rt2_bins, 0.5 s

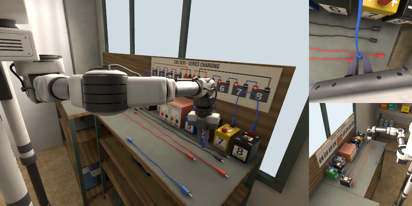R 707 -372 74, 3 -14 -99, 35 -92 14, 13. Base. Camera 236 -636 410, 59 74 -33, 79 -61 4

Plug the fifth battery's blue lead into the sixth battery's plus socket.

0 178 148 186 161 71 103 254 128 128 128
